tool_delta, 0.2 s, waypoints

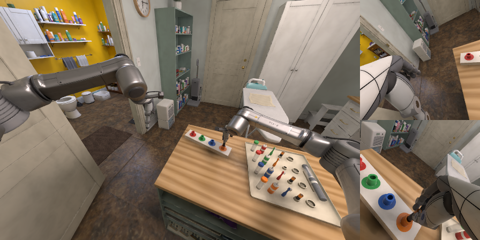R 292 549 566, 1 100 4, 33 -4 94, 5, tips 17 40 134, 26 59 135, 7 62 135, -11 46 60. L -143 326 483, 0 100 0, 8 0 -100, 104, tips 9 10 133, 25 -112 135, 6 -113 135, -11 -113 131. Base. Camera 663, 0 57 82, 100 0 0

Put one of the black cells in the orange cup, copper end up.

R501499506500500500495t498510496i499496498m500495497r500499501 L500500500500500500500 B500500500
